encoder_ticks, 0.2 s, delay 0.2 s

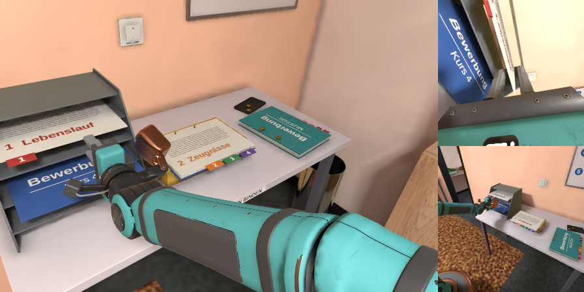R joints 2 2 117 8 -29 83, 854 -39 224, 100 -10 0, 0 -1 100, 26. Base. Camera 270 199 641, 56 -61 -56, -70 -71 8
2068,2072,3376,2138,1719,2997,26,0,0,2048

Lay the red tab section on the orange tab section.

2072,2131,3323,2128,1711,3006,26,0,0,2048
